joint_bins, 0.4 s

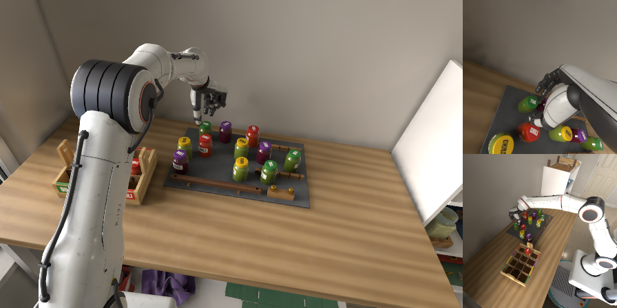R joints 4 36 76 -24 39 12, 823 -67 144, -2 1 -100, 95 -30 -2, 61, tips 21 25 177, 33 107 178, 9 108 178, -14 57 94, -31 55 85. Torso joints 521. Base. Camera -43 -206 743, 74 2 -67, 9 -99 7

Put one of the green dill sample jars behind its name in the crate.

129 139 119 129 125 129 114 128 128 128 128 128 128 128 128 128 128 128 128 128 128 128 128 128 128 128
